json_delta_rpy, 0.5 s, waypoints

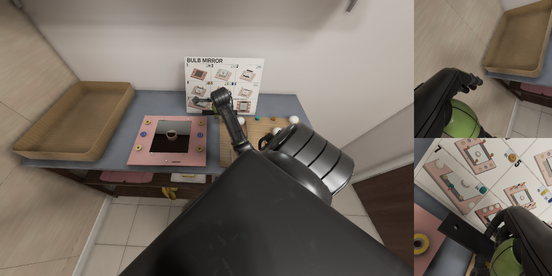R 430 -463 73, -3 -4 -100, 70 -71 1, 16, tips 17 25 106, 17 68 107, 6 45 63, -10 43 56, -22 42 51. L 442 273 450, 0 0 -100, -100 0 0, 96, tips 15 12 123, 21 -106 124, 4 -106 125, -13 -107 122, -28 -104 102. Base. Head -44 55. Camera 74 -50 619, 41 -40 -82, -69 -72 0

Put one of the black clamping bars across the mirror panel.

{"right": {"position": {"x": 145.9, "y": 130.8, "z": -14.7}, "rotation": {"roll": -1.3, "pitch": 1.0, "yaw": 0.6}, "grip": 0.01, "thumb": {"thumb_x": 0.6, "thumb_y": 8.9, "thumb_z": -3.1}, "index": {"index_x": 1.3, "index_y": -8.7, "index_z": -3.3}, "middle": {"middle_x": 0.0, "middle_y": 0.0, "middle_z": -0.1}, "ring": {"ring_x": -0.1, "ring_y": 0.3, "ring_z": -0.2}, "little": {"little_x": 0.7, "little_y": -0.8, "little_z": 0.8}}, "left": {"position": {"x": 0.0, "y": 0.8, "z": -0.1}}, "head": {"pan": 0.1, "tilt": 0.0}}
